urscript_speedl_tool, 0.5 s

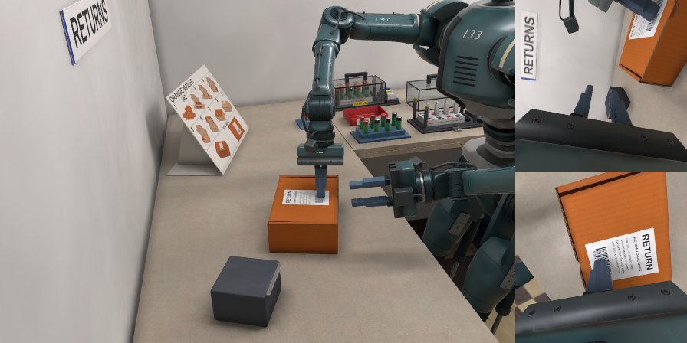R 112 587 1100, -4 98 -21, -99 -1 15, 0. L 170 510 938, -98 12 15, 11 99 -5, 30. Base. Camera 681, -3 43 90, 100 8 0

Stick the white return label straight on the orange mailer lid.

speedl(in_tool([0.006, 0.000, -0.062, -0.01, 0.00, 0.00]), a=5) # right
rq_move(162) # right
speedl(in_tool([0.000, 0.000, 0.002, 0.00, 0.00, 0.00]), a=5) # left
rq_move(185) # left
set_base([0.000, 0.000, 0.000])
